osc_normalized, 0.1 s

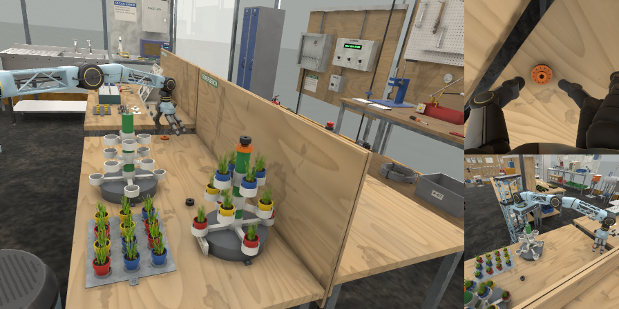R 1012 106 818, 0 0 -100, 26 -97 0, 66, tips 0 -46 176, 30 124 157, 0 44 178, -30 124 157. Camera -15 -1368 1408, 69 62 -37, 69 -72 10

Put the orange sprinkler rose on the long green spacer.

[0.002, 0.000, -0.004, 0.000, 0.000, 0.000, 0.13, 0.000, 0.000, 0.000, 0.000, 0.000, 0.000, 0.000, 0.000, 0.000, 0.000, 0.000, 0.000]
